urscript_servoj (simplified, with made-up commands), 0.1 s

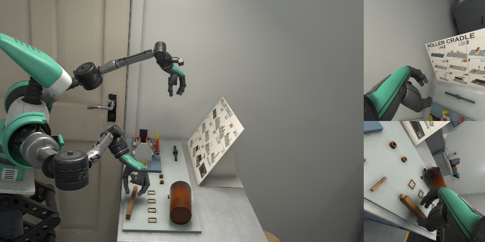R joints 136 77 -120 141 56 -104 75, 403 -329 909, -18 -39 -90, 91 -41 0, 29, tips 15 25 125, 23 69 125, 6 69 125, -10 40 66, -22 39 60. L joints 133 -12 -99 17 83 -91 50, 684 33 1164, 0 0 -100, -90 -43 0, 37, tips 15 -21 124, 24 -73 125, 6 -73 125, -10 -40 66, -22 -39 59. Torso joints 168. Base. Camera 31 -1465 1648, 40 85 -35, 92 -39 10
right: servoj([2.3663, 1.3360, -2.1019, 2.4654, 0.9814, -1.8230, 1.3059])
right: rq_move(177)
right: set_thumb([0.015, 0.025, 0.125])
right: set_index([0.023, 0.069, 0.125])
right: set_middle([0.006, 0.069, 0.125])
right: set_ring([-0.010, 0.040, 0.066])
right: set_little([-0.022, 0.039, 0.060])
left: servoj([2.3236, -0.2104, -1.7216, 0.2899, 1.4513, -1.5929, 0.8676])
left: rq_move(156)
left: set_thumb([0.015, -0.021, 0.124])
left: set_index([0.024, -0.073, 0.125])
left: set_middle([0.006, -0.073, 0.125])
left: set_ring([-0.010, -0.040, 0.066])
left: set_little([-0.022, -0.039, 0.059])
set_torso([0.168])
set_base([0.000, 0.000, 0.0000])

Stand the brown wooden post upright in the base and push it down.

right: servoj([2.3261, 1.3342, -2.1230, 2.4657, 0.9376, -1.8000, 1.3301])
right: rq_move(178)
right: set_middle([0.006, 0.068, 0.125])
right: set_ring([-0.010, 0.040, 0.067])
right: set_little([-0.021, 0.039, 0.060])
left: servoj([2.3242, -0.2084, -1.7215, 0.2936, 1.4513, -1.5937, 0.8691])
left: set_thumb([0.016, -0.021, 0.124])
left: set_little([-0.021, -0.039, 0.059])
set_base([0.000, 0.000, 0.0005])
